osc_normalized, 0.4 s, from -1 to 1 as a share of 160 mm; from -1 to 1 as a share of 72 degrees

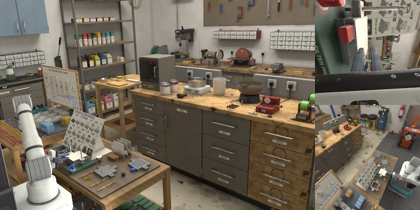R 360 301 102, 98 2 -21, 21 7 97, 13. Base. Camera -426 -1359 954, 68 68 -29, 70 -72 -5

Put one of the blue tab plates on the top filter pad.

[0.079, -0.478, 0.196, -0.071, 0.082, -0.270, 0.77, 0.000, 0.000, 0.000]
